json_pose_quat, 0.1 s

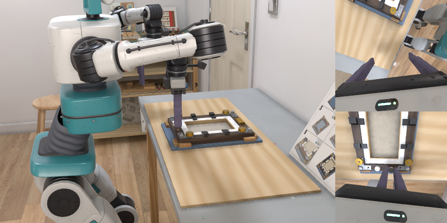R 324 -59 854, 0 0 -100, -19 -98 0, 19. L 307 228 937, 0 0 -100, -89 -46 0, 128. Base. Camera 18 -1316 1350, 20 92 -33, 98 -22 -3
{"right": {"position": [0.324, -0.059, 0.854], "rotation": [0.000, 0.996, -0.094, 0.000], "gripper": 0.019}, "left": {"position": [0.307, 0.228, 0.937], "rotation": [0.001, -0.855, 0.518, -0.002], "gripper": 0.128}, "base": [0.000, 0.000, 0.000]}

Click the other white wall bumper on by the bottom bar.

{"right": {"position": [0.325, -0.058, 0.849], "gripper": 0.000}}
